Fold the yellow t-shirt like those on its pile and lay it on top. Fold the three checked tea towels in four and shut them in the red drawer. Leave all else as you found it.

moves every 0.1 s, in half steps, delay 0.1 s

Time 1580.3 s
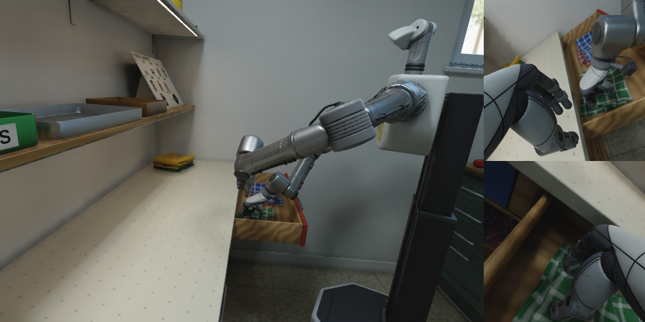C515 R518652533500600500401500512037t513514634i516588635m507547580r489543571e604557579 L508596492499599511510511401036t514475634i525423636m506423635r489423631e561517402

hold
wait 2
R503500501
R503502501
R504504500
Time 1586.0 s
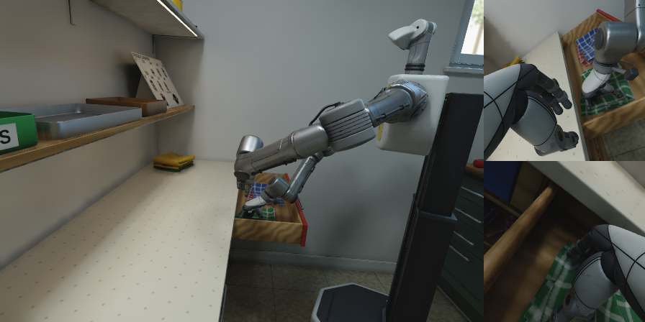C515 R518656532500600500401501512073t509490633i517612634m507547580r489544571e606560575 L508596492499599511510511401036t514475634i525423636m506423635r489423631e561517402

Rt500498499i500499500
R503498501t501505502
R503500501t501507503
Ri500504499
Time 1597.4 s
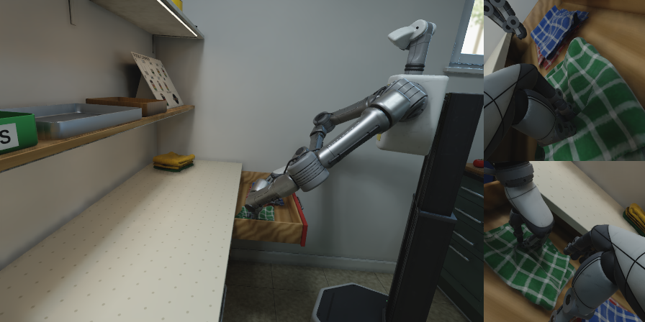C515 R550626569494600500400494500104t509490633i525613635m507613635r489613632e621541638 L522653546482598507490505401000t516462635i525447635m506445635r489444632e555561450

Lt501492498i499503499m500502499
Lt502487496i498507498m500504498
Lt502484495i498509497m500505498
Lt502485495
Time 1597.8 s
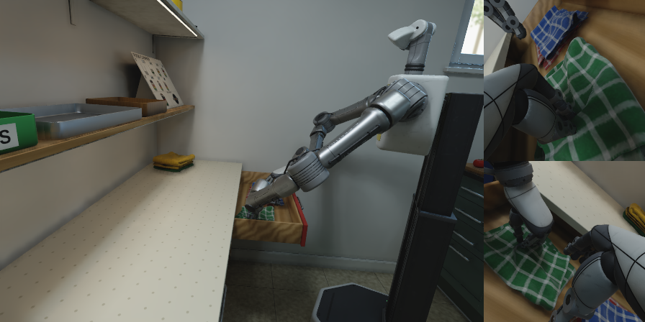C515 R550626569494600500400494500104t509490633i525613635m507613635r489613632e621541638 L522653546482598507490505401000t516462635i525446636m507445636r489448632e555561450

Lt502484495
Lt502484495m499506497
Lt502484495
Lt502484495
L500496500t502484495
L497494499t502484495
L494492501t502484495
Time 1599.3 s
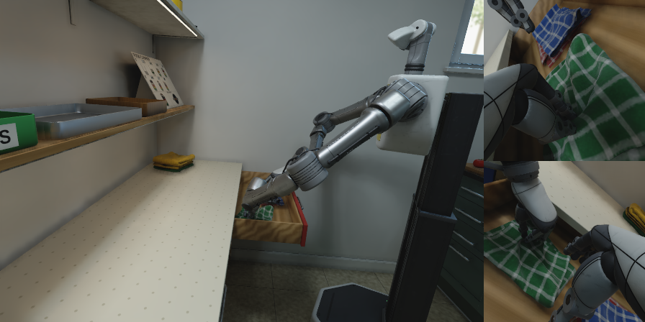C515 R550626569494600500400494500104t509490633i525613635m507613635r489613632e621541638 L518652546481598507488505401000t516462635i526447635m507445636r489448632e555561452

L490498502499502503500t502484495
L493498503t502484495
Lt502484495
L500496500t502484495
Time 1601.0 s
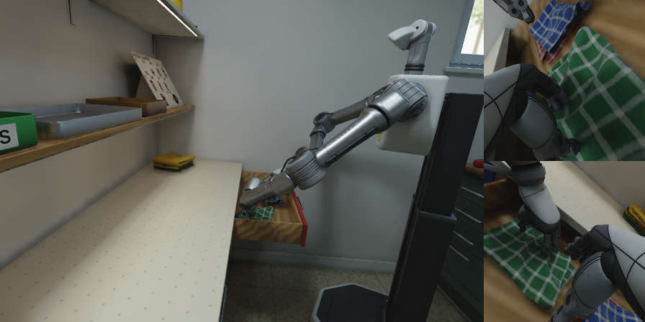C515 R550626569494600500400494500104t509490633i525613635m507613635r489613632e621541638 L515654548480598505486502401054t513485634i525414635m507414635r489414631e554561456

L502496505
L502496505
L503498507
L503498507
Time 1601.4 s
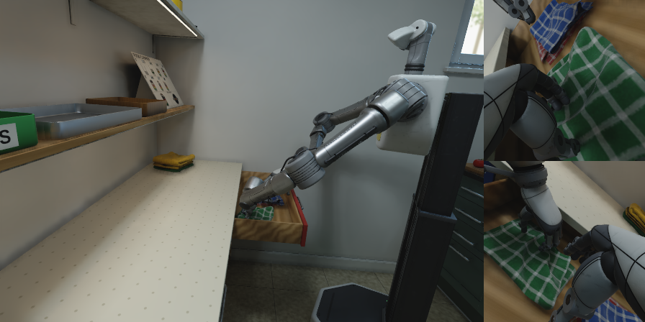C515 R550626569494600500400494500104t509490633i525613635m507613635r489613632e621541638 L515654549480598505486502401055t513485634i525414635m507414635r489414631e554561457

L502498505
L502496504
L502496505
L502498505
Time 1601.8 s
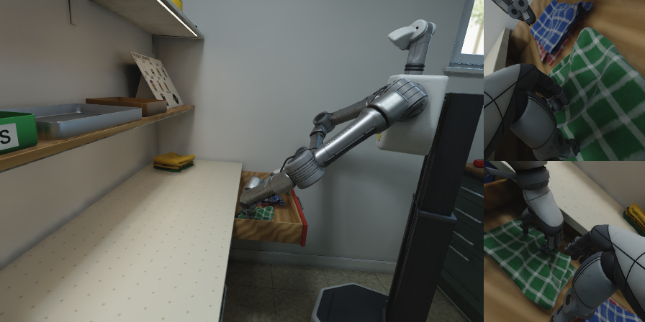C515 R550626569494600500400494500104t509490633i525613635m507613635r489613632e621541638 L515653551480598505486502401055t513485634i525414635m507414635r489414631e554562458

L502498505
L501496506
hold
L503498503
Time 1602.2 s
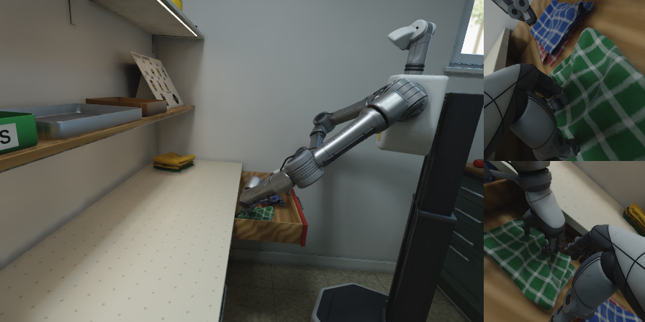C515 R550626569494600500400494500104t509490633i525613635m507613635r489613632e621541638 L515653552480598505486502401055t513485634i525414635m507414635r489414631e554562460

hold
hold
hold
L503490501497500499500t500503500i500497500m500496500r500496500
L503482501495500498500t499506500i500493500m500493500r500493500
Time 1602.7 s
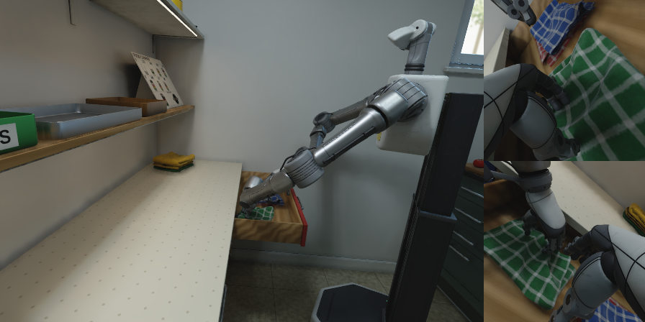C515 R550626569494600500400494500104t509490633i525613635m507613635r489613632e621541638 L515654552480598505486502401055t513485634i525414635m507414635r489413631e554562460

L503474501494498496500t499509500i500490500m500490500r500490500
L504472500491498495500t499509500i500491500m500491500r500491500
L506472504491498495500
L504476505489498496500
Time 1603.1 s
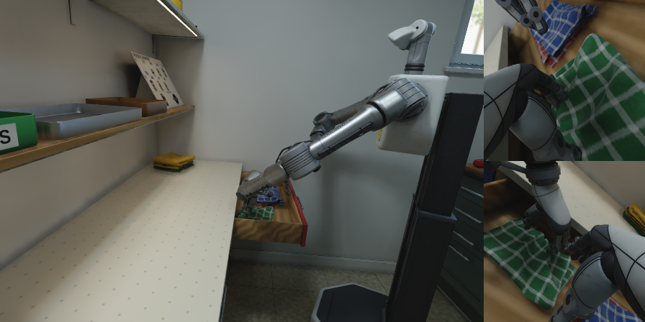C515 R550626569494600500400494500104t509490633i525613635m507613635r489613632e621541638 L515649552482598499488497401075t511495634i525403635m507403635r489402631e549556461

L504482514489498494500
L505486526489498494500
L508488536489500496500
L507488541489500496500
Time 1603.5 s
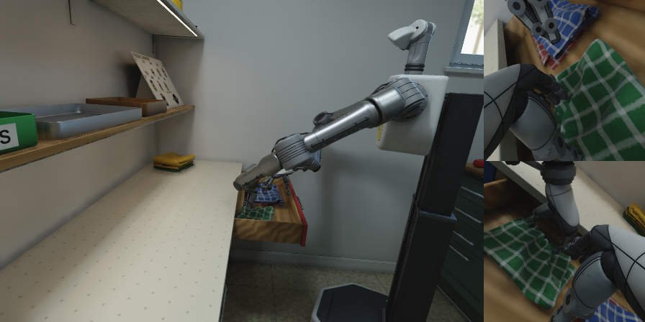C515 R550626569494600500400494500104t509490633i525613635m507613635r489613632e621541638 L516646556486599491489490401078t511496634i525402635m507402635r489401631e545549466

L508490536489498496500
L505492531490498498500
L504500518493500499500
L503508507
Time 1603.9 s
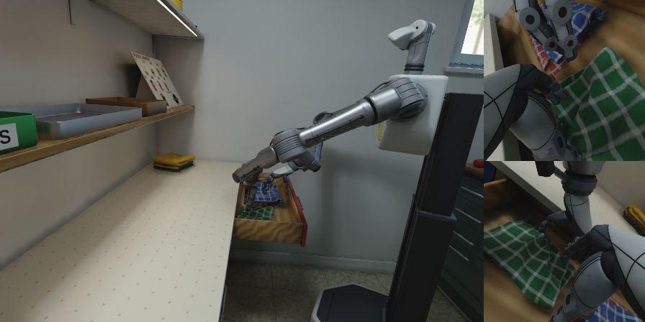C515 R550626569494600500400494500104t509490633i525613635m507613635r489613632e621541638 L517644563489598484489483402078t511496634i525402635m507402635r489401631e543547477

L504516500499500498500
L504522498
L502520499
L503512501
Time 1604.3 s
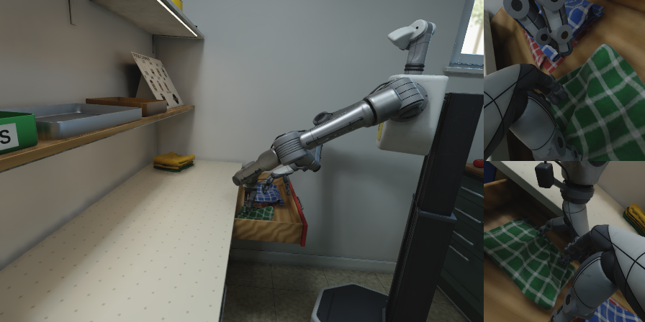C515 R550626569494600500400494500104t509490633i525613635m507613635r489613632e621541638 L517649563490598483489482402078t511496634i525402635m507402635r489401631e545549480

L502506499
hold
hold
hold
hold
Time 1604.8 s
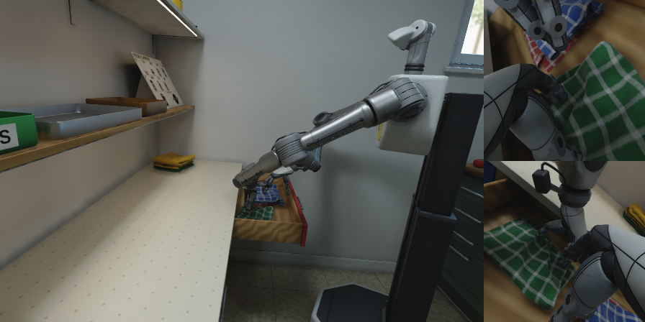C515 R550626569494600500400494500104t509490633i525613635m507613635r489613632e621541638 L517650563490598483489482402078t511496634i525402635m507402635r489401631e547551481

hold
L501496497
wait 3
L503500501
L503502501
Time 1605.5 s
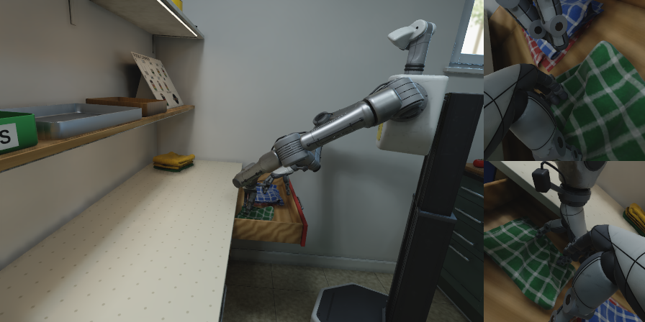C515 R550626569494600500400494500104t509490633i525613635m507613635r489613632e621541638 L517650563490598483489482402078t511496634i525402635m507402635r489401631e546551481

L503504503
L502502505
L503500507
L503498507
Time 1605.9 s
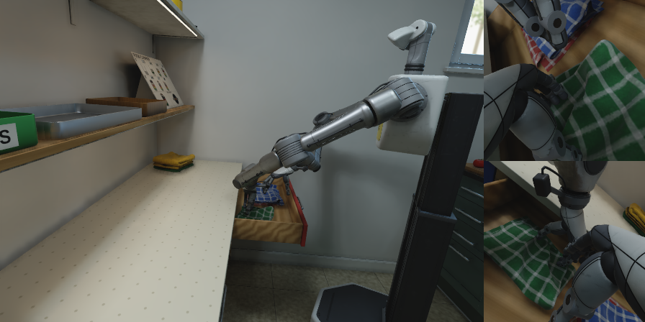C515 R550626569494600500400494500104t509490633i525613635m507613635r489613632e621541638 L517651564490598483489482402078t511496634i525402635m507402635r489401631e547552482

L503496507
L502496510
L502496510
L503496512
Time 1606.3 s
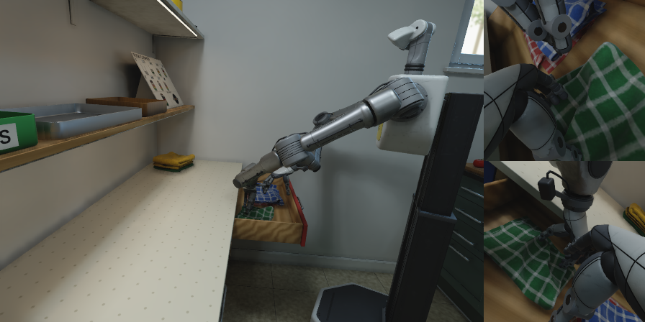C515 R550626569494600500400494500104t509490633i525613635m507613635r489613632e621541638 L517651566490598483489482402078t511496634i525402635m507402635r489401631e548552484

L504496514
L504496514
L501496513
L501496513
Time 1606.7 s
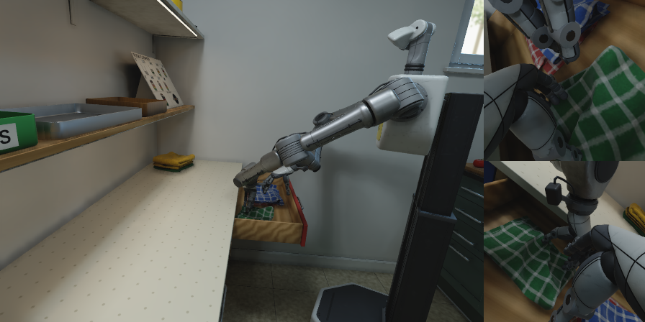C515 R550626569494600500400494500104t509490633i525613635m507613635r489613632e621541638 L517651569490598483489482402078t511496634i525402635m507402635r489401631e549553487

L502496510
L503496507
hold
hold
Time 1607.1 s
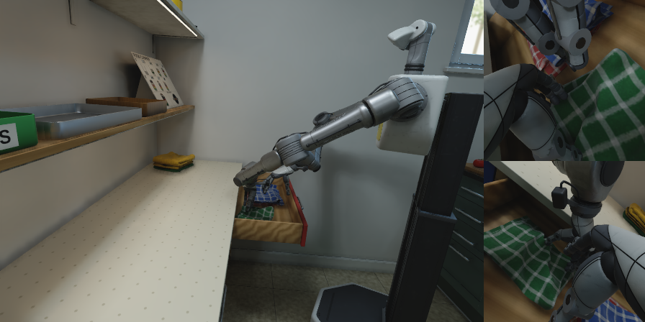C515 R550626569494600500400494500104t509490633i525613635m507613635r489613632e621541638 L517651571490598483489482402078t511496634i525402635m507402635r489401631e549553490

hold
L504484498
L505470498
L506458495
L510450489503498501500
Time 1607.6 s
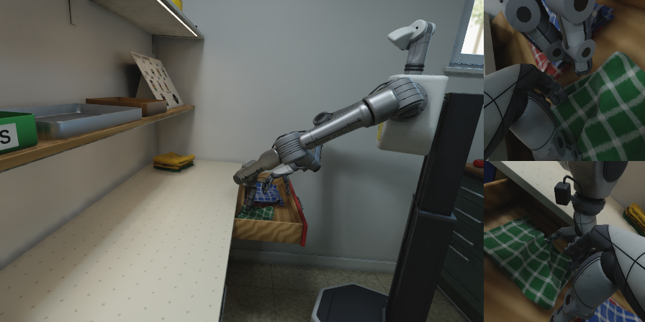C515 R550626569494600500400494500104t509490633i525613635m507613635r489613632e621541638 L517648571489598483489482402078t511496634i525402635m507402635r489401631e547550488

L511442480506496499500
L512442468510494498500
L512442459512494497500
L513446450512494497500
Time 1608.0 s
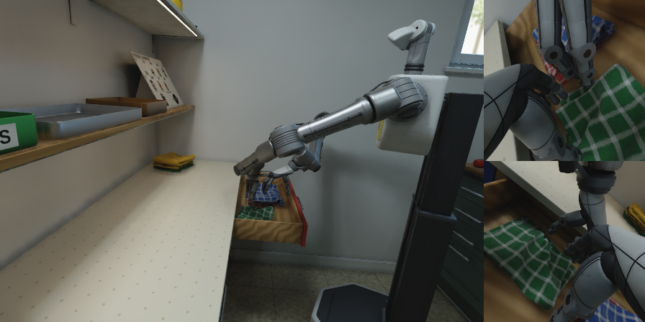C515 R550627569494600500400494500104t509490633i525613635m507613635r489613632e621541638 L519637567489599487492486401078t511496634i525402635m507402635r489401631e541541477

L509452448512494497500
L506456447511494495500
L505462447509494496500
L503464448507494497500
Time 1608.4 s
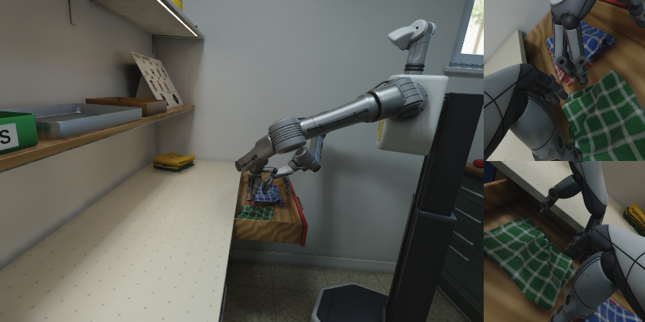C515 R550626569494600500400494500104t509490633i525613635m507613635r489613632e621541638 L521627557491600496496495400078t511496634i525402635m507402635r489401631e538534460

L500468447507494497500
L500468447506496495500
L499468445505496496500
L498470442505496498500
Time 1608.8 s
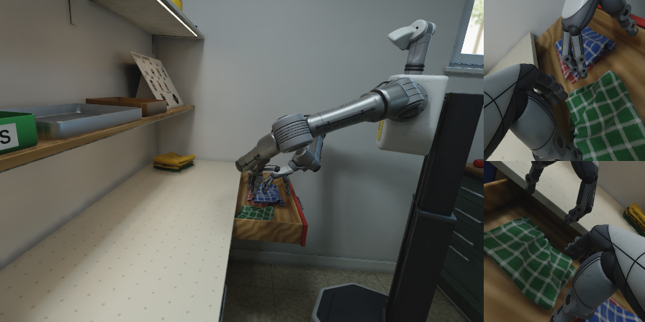C515 R550626569494600500400494500104t509490633i525613635m507613635r489613632e621541638 L521619546493600501500501400078t511496634i525402635m507402635r489401631e539530446

L497472440507496497500
L496476438507494497500
L493478437505494498500
L493478435505496498500
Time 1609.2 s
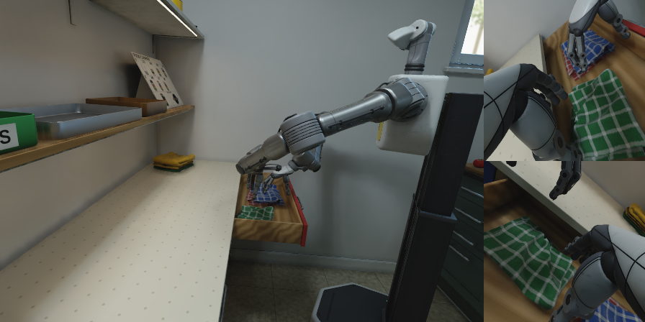C515 R550626569494600500400494500104t509490633i525613635m507613635r489613632e621541638 L520614533495600506504506400078t511496634i525402635m507402635r489401631e544528431

L492482433507496497500
L489484432507494497500
L489488437505496498500
L490492445504496498500
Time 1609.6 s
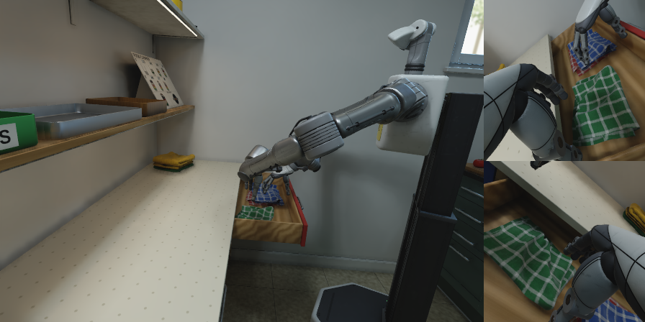C515 R550626569494600500400494500104t509490633i525613635m507613635r489613632e621541638 L517609518497599511508511401078t511496634i525402635m507402635r489401631e551527417

L494496459504496498500
L496498471
L498500486
hold
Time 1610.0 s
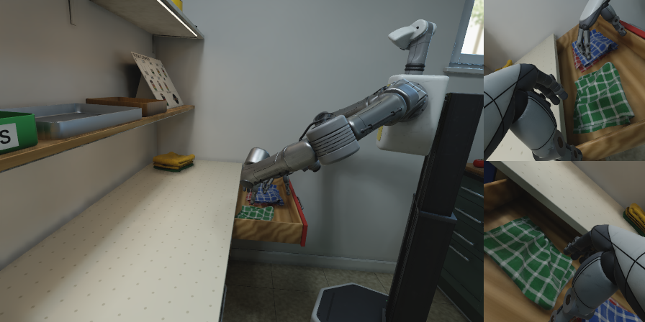C515 R550626569494600500400494500104t509490633i525613635m507613635r489613632e621541638 L515608509498599514510514401078t511496634i525402635m507402635r489401631e557528410

L503498501
hold
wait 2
L505498502
hold
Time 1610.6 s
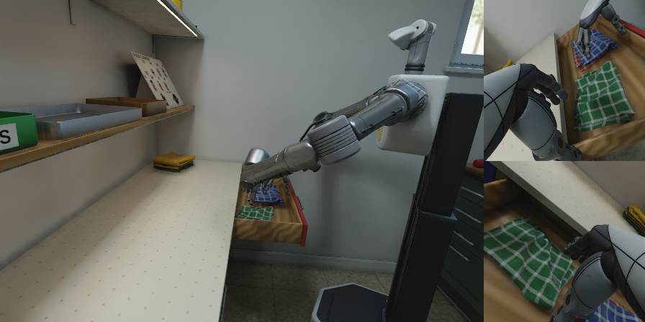C515 R550626569494600500400494500104t509490633i525613635m507613635r489613632e621541638 L515609508498599513510514401078t511496634i525402635m507402635r489401631e557528410

hold
hold
B500498504
B501491514
B502481529
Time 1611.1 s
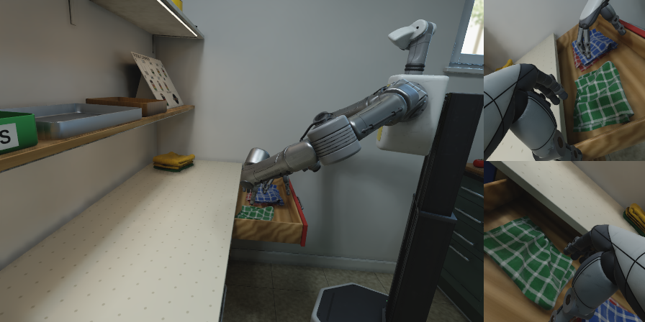C515 R550626568494600500400494500104t509490633i525613635m507613635r489613632e621541638 L515609508498599513510514401078t511496634i525402635m507402635r489401631e557528410

B502472544
B503465556
B505460564
B505457570
